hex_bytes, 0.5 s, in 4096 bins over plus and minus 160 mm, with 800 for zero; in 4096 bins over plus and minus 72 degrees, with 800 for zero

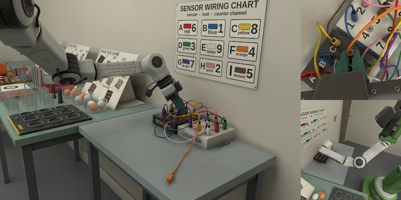R 133 340 1010, 54 84 -8, -15 0 -99, 11. Base. Camera 418, 0 28 96, 100 0 0

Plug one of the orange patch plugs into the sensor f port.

77F8038B9800800800FFF800800800
